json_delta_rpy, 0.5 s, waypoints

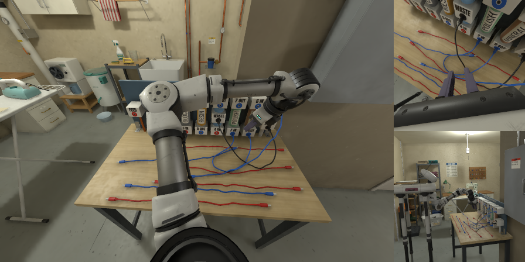R 683 -192 255, 33 27 -90, 66 -75 1, 23. Base. Camera 254 4 589, 76 3 -65, 5 -100 0

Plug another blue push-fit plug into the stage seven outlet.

{"arm": {"position": {"x": -63.9, "y": 151.7, "z": -104.1}, "rotation": {"roll": 0.0, "pitch": 0.0, "yaw": 33.0}}, "base": {"forward": -0.1, "left": 0.0, "turn_left": 0.0}}
